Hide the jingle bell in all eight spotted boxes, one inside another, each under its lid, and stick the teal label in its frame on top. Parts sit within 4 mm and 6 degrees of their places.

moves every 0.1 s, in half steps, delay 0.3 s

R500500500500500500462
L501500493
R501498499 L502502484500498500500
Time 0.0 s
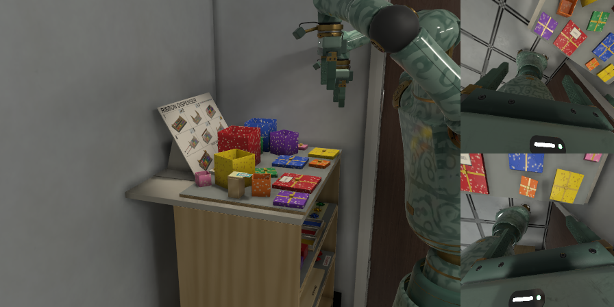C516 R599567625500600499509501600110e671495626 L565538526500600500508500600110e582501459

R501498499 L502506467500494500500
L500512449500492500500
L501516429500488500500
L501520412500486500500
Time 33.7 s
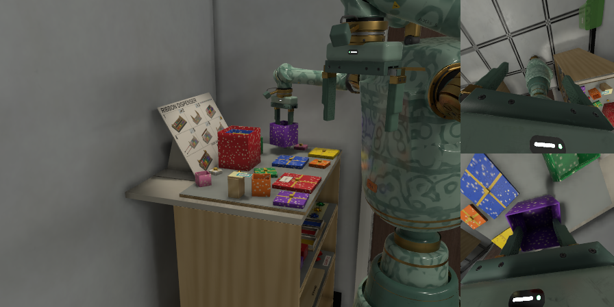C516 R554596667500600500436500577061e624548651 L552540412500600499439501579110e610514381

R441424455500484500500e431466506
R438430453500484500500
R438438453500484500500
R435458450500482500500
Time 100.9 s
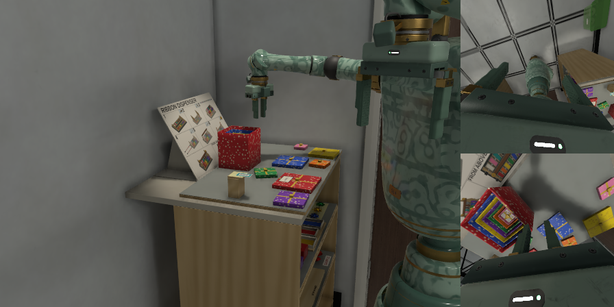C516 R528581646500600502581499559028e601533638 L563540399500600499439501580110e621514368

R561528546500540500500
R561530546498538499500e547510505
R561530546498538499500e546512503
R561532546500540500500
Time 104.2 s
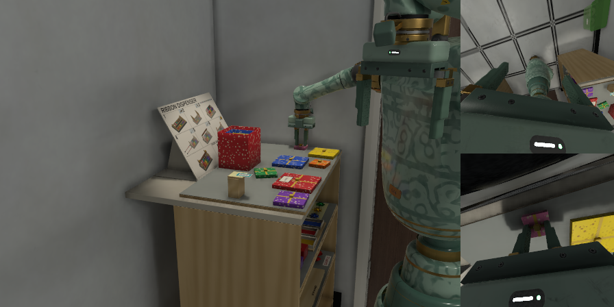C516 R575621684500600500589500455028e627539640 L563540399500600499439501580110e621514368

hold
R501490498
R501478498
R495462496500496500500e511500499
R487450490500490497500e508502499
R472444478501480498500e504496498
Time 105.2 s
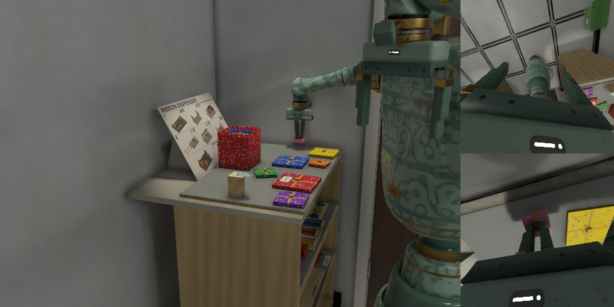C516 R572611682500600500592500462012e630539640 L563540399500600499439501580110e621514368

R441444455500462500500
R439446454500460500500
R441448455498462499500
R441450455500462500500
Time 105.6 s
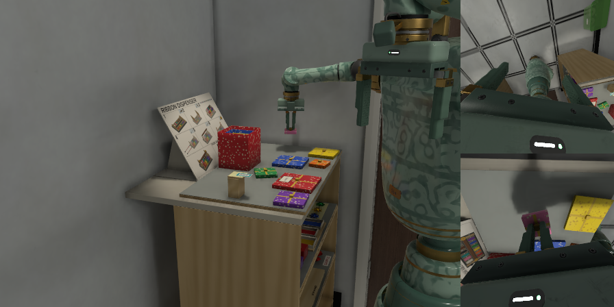C516 R562601674500600501599500484012e626536641 L563540399500600499439501580110e621514368

R441452455500462500500
R441452455500462500500
R441454455500462500500
R441458455500462500500
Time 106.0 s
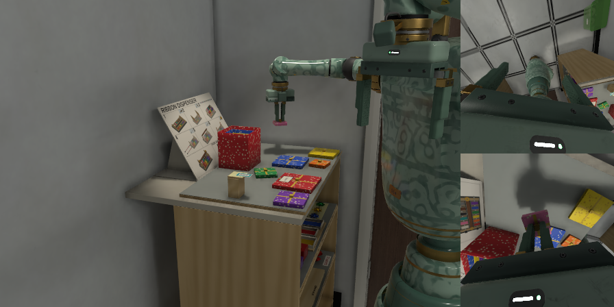C516 R547588663500600500599500516012e617535641 L563540399500600499439501580110e621514368

R441464455500462500500
R441476455500462500500
R441488455500462500500
R441496455499462502500e448488484
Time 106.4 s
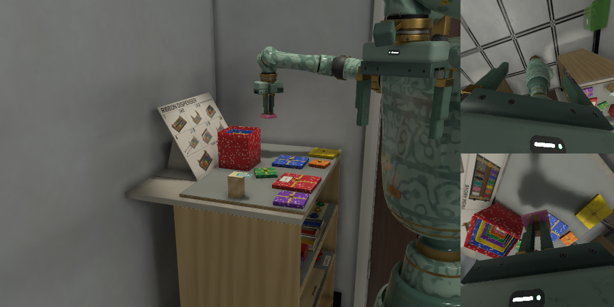C516 R535579653500600500590500543012e606533639 L563540399500600499439501580110e621514368

R441498455499462502500
R441498455502462501500
R444502455502462501500
R446504459500466500500
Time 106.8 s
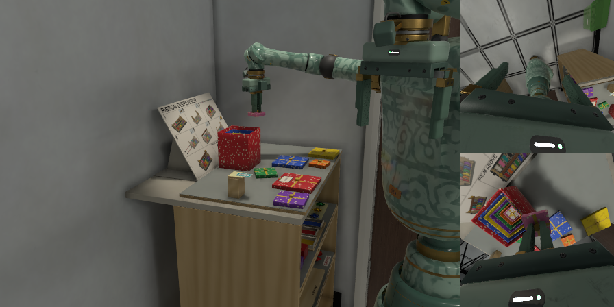C516 R522576644500600500575500567012e594532636 L563540399500600499439501580110e621514368

R453506465500470500500
R464512474502476501500
R478520483502484501500
R489524491499492502500
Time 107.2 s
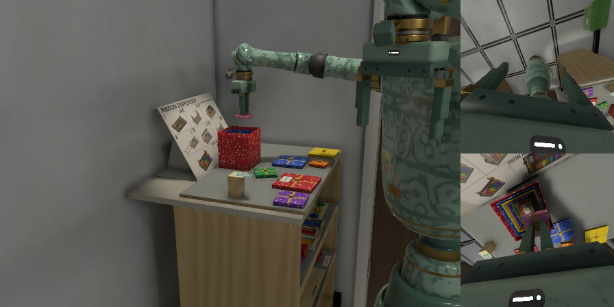C516 R510576634500600500554500584012e582530630 L563540399500600499439501580110e621514368

R495522496
R500514500
hold
hold
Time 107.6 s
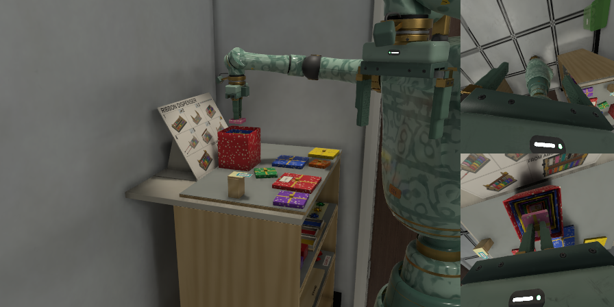C516 R504580630500600500542500591012e577532627 L563540399500600499439501580110e621513368

hold
R504506498
R507514495
R508524493
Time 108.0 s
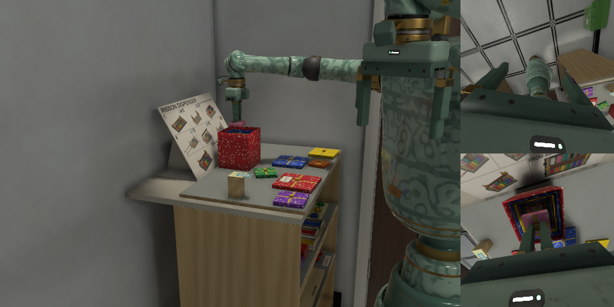C516 R504582630500600500542500591012e577532627 L563540399500600499439501580110e621513368

R507532495
R505546497
R503558500
R502562501
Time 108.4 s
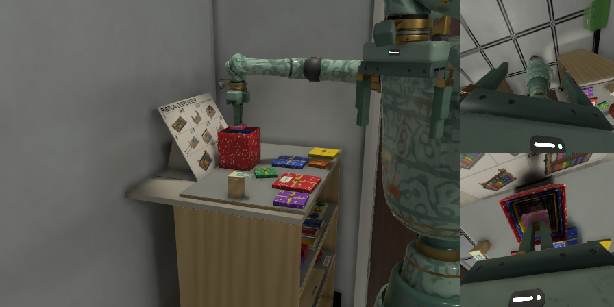C516 R505586629500600500542500591012e578533628 L563540399500600499439501580110e621513368

R500560500
R500548500
R500534500
R501526498
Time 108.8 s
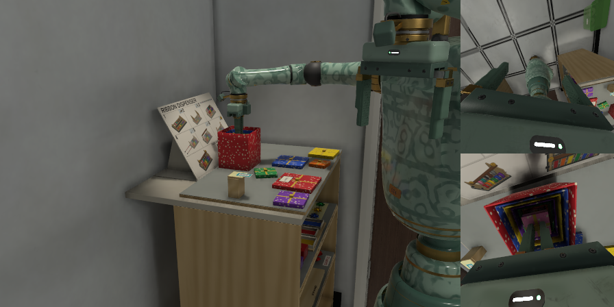C516 R506598629500600500542500591012e579537628 L563540399500600499439501580110e621513368

R503524500
R503520500
R502516501
R500510500
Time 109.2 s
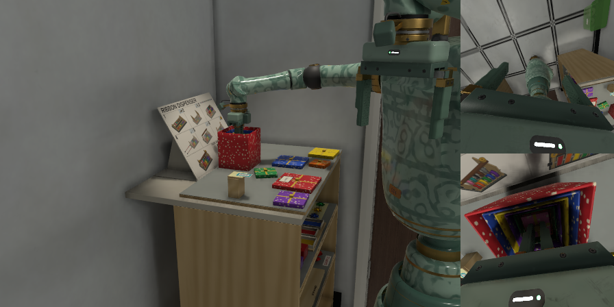C516 R506606629500600500542500591012e578540628 L563540399500600499439501580110e621513368

hold
hold
hold
R500500500500500500510
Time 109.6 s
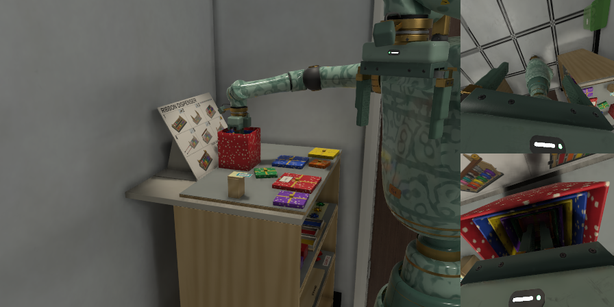C516 R506609629500600500542500591012e578541628 L563540399500600499439501580110e621514368

R500500500500500500508
hold
hold
R502492501
R502484501
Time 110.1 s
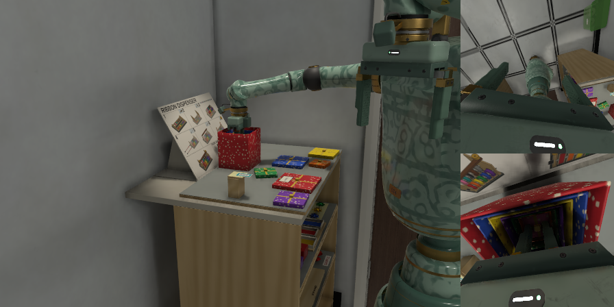C516 R506609629500600500542500591020e578541628 L563540399500600499439501580110e621513368

R501466498
R501444498e503476505
R503428500
R503420500
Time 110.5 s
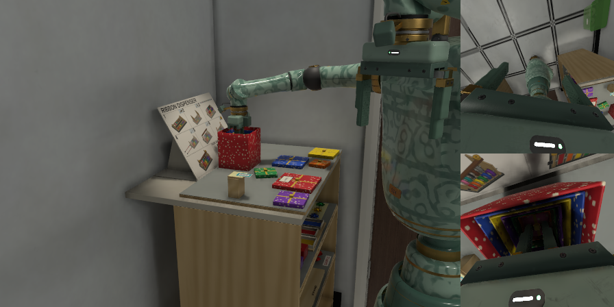C516 R506608629500600500542500591020e578541628 L563540399500600499439501580110e621513368

R508428499500500500508
R522444497
R544462496500502500500
R567474492500504500500
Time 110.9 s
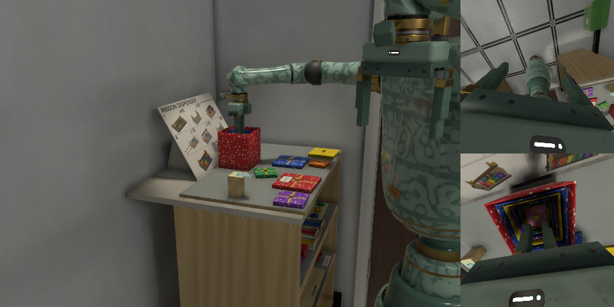C516 R506594629499600500542500591020e579536629 L563540399500600499439501580110e621514368

R588482489498506499500
R600488487498506499500
R604500488500506497500
R605516487500506497500
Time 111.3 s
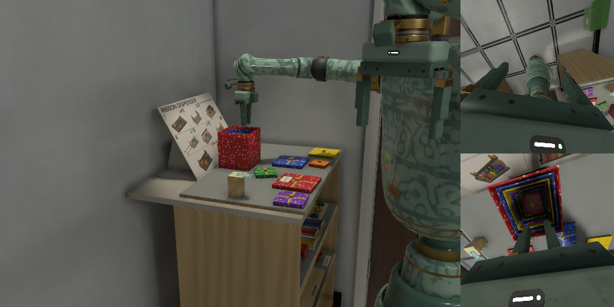C516 R514584628499600500544500590028e588533634 L563540399500600499439501580110e621514368

R605532487498506499500
R605540487498506499500e597508510
R605544487498508499500e598508502
R604548485498508499500e601508496
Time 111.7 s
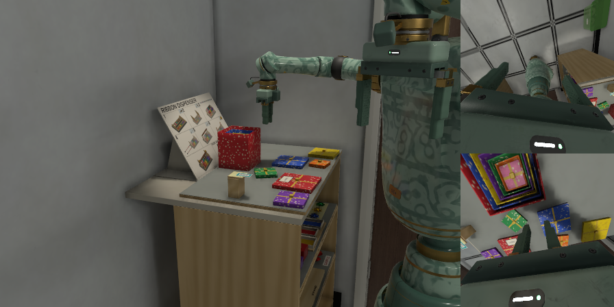C516 R533583626499600501547500588028e608534640 L563540399500600499439501580110e621514368

R602552487500506497500e593506490
R600552487498506499500e593510482
R594552488498506499500e589506479
R587552487498506499500e581506475
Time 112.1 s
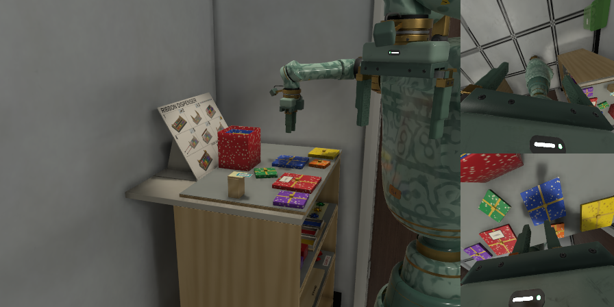C516 R557593623499600501552500585028e629535640 L563540399500600499439501580110e621514368

R567552490e559510478
R543552494e535514485
R522546497e513514493
R508534499e501510498
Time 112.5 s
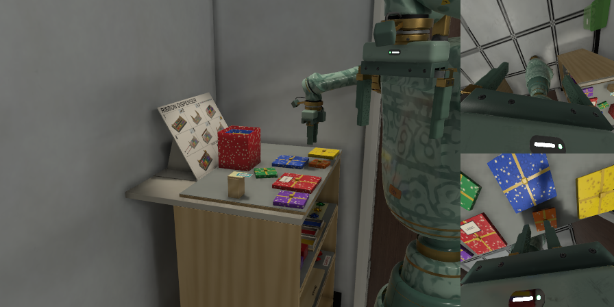C516 R577604621500600500556500583028e648537636 L563540399500600499439501580110e621514368

R503520500500502500500
hold
hold
hold
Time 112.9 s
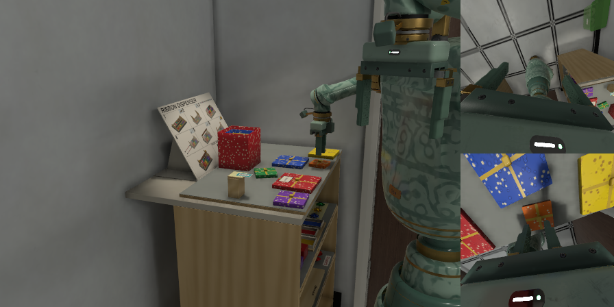C516 R583614620500600500556500583028e652539634 L563540399500600499439501580110e621514368

R499506504
R499514507
R499522507
R499528504
R499524504
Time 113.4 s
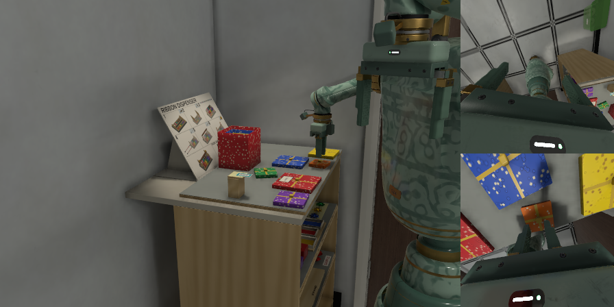C516 R583615620500600500557500582028e652540634 L563540399500600499439501580110e621514368

R499518502e497512500
hold
hold
hold
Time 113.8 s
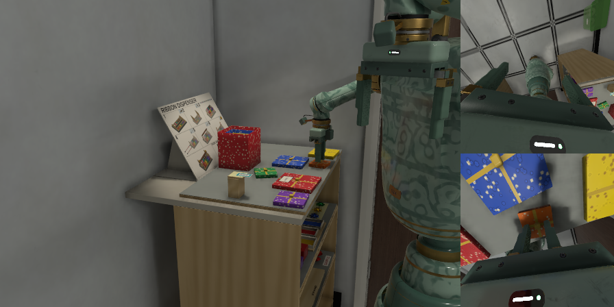C516 R583620621500600500557500583028e651541635 L563540399500600499439501580110e621514368

R501500498500500500472
hold
hold
hold
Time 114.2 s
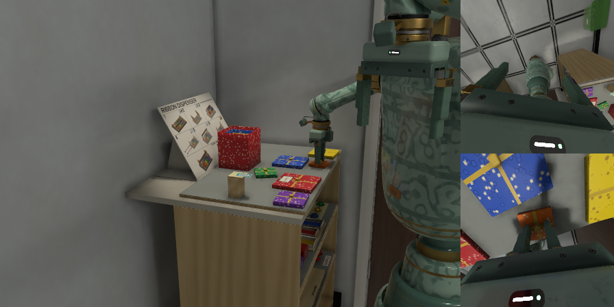C516 R583621621500600500557500582028e651542635 L563540399500600499439501580110e621514368

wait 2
R500488500
R499476502
R496462502500496500500
R489450501500492500500e499486502
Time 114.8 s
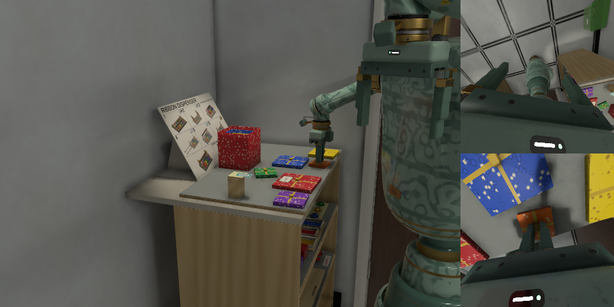C516 R583622621500600500557500582012e651542635 L563540399500600499439501580110e621514368

R475444503500482500500e485492506
R461446504500474500500e470494512
R449446506500468500500e456492516
R443442508500464500500e448490517
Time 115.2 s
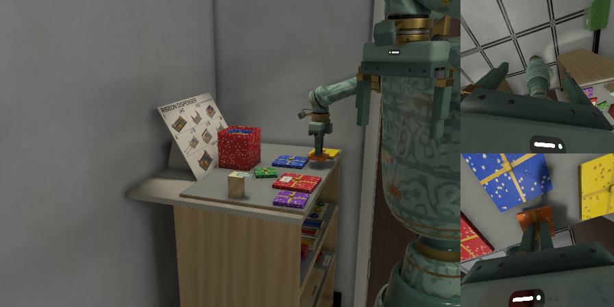C516 R581612621500600500553500585012e651539635 L563540399500600499439501580110e621514368

R440442508500462500500e443494516
R440442508501460498500
R441444507501460498500
R443446508500462500500
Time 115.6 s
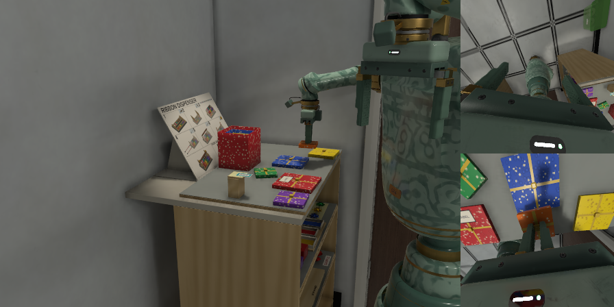C516 R570601623500600500531500595012e643538638 L563540399500600499439501580110e621514368

R440446508502462501500
R441448507502462501500
R441452507500462500500
R441454507500462500500
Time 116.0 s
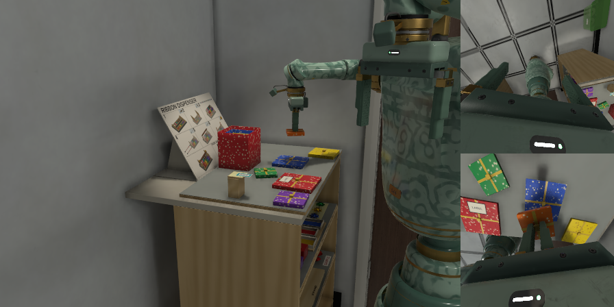C516 R558589624500600500502500600012e630536640 L563540399500600499439501580110e621514368

R441458507502462501500
R443466508502464501500
R443480508500464500500
R441490507500462500500
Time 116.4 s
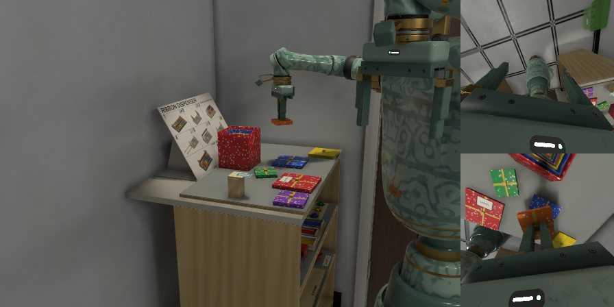C516 R545579625501600500474500597012e617534641 L563540399500600499439501580110e621514368

R440496508502460501500
R440498508502462501500
R441500507502462501500
R441502507502462501500
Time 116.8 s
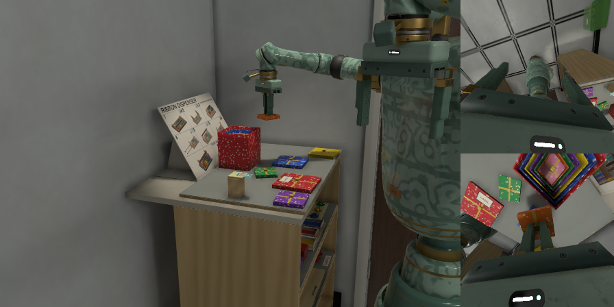C516 R532575627501600499449501586012e604533639 L563540399500600499439501580110e621514368

R441504507502462501500e449492480
R443504508500462503500
R445504508500466503500
R454508507502472501500
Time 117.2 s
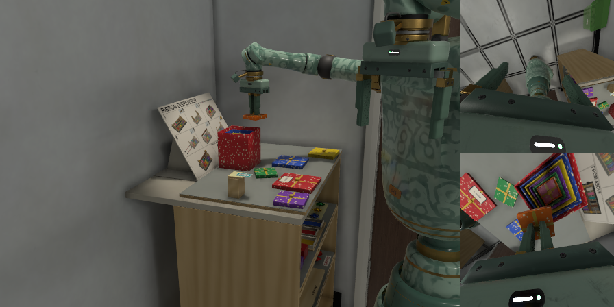C516 R519575628501600500427501568012e592532635 L563540399500600499439501580110e621514368

R465516505502478501500
R476522504502484501500
R489524504
R496522502
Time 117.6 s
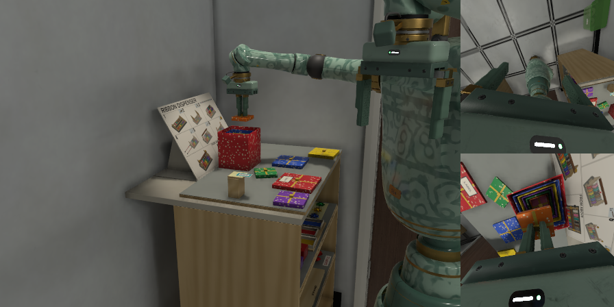C516 R508577629501600500413501549012e581531630 L563540399500600499439501580110e621514368

R502514501
hold
hold
R500498500
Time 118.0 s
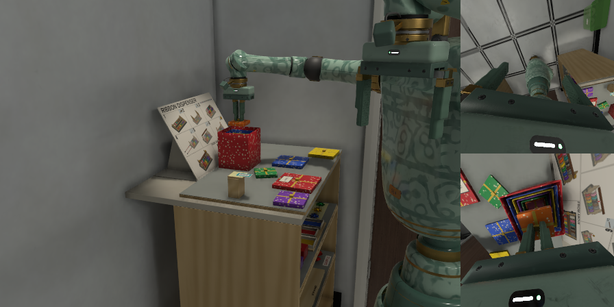C516 R506582630500600500410500544012e579533628 L563540399500600499439501580110e621514368

R500500500500498500500
R498506496
R497516495
R498532496499500502500
R498548499
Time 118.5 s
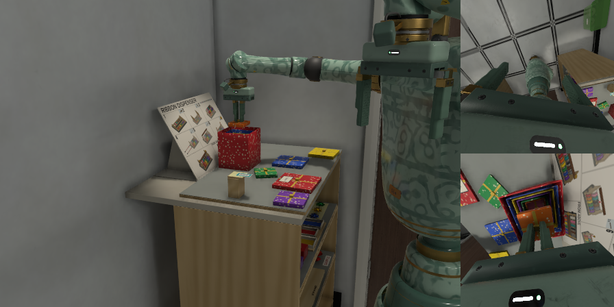C516 R506582630500600500410500544012e579533629 L563540399500600499439501580110e621514368

R500558500
R500562500
R502552501500500500500
R502540501
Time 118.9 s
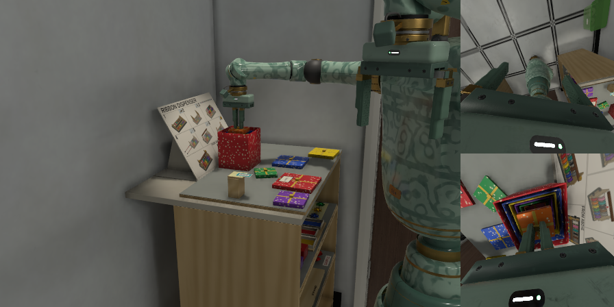C516 R505589629500600500410500543012e579535628 L563540399500600499439501580110e621514368

R500530500
R501526498
R501522498
R502518501
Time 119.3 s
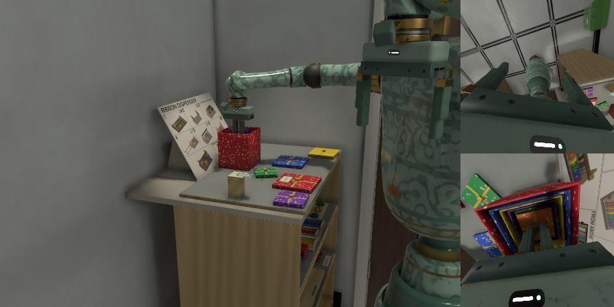C516 R505601629500600500410500543012e578539628 L563540399500600499439501580110e621514368

hold
hold
hold
R501500498500500500510
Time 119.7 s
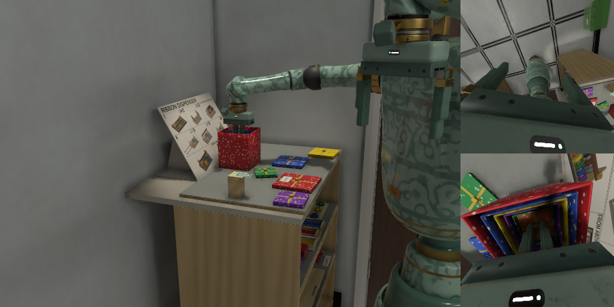C516 R506606629500600500410500543012e578541628 L563540399500600499439501580110e621514368

R501500498500500500508
hold
hold
R500494500
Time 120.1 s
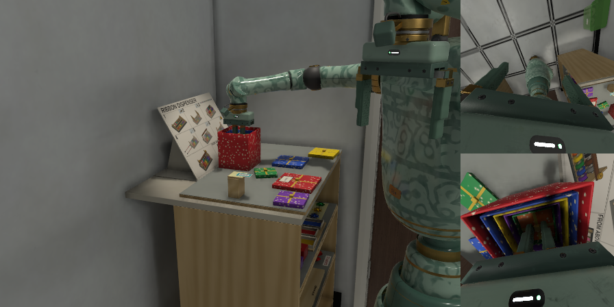C516 R506606629500600500410500543022e578541628 L563540399500600499439501580110e621514368

R500484500
R502464501
R502444501
R503430500
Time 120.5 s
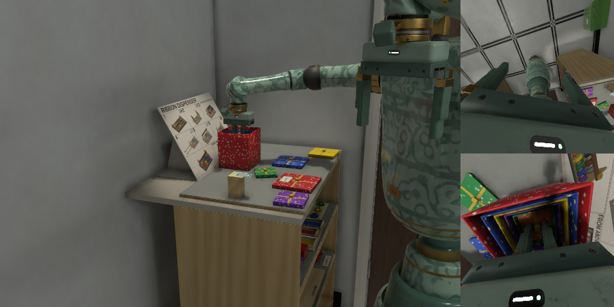C516 R506605629500600500410500543020e578541628 L563540399500600499439501580110e621514368

R502426497500502500500
R505436494500506500508
R510456487500512500500
R517472478498522499500
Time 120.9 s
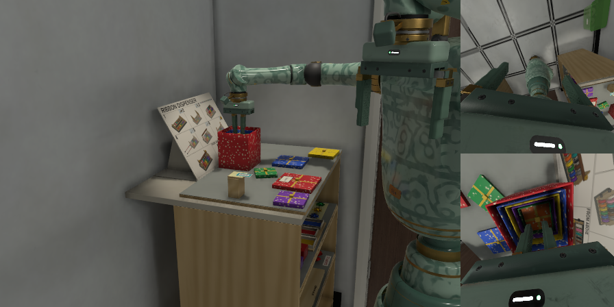C516 R506593629500600500410500543020e579538629 L563540399500600499439501580110e621514368

R524478470498530499500
R527482466500534500500
R528484461500536500500
R530486460498538499500
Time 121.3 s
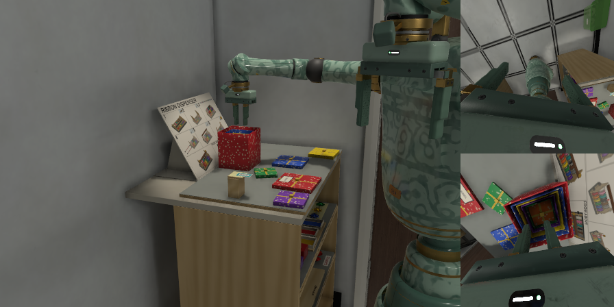C516 R508584625499600499416500554028e581534630 L563540399500600499439501580110e621514368

R530490460498540499500
R530494462498540499500
R531498461500538497500
R530502460501538498500
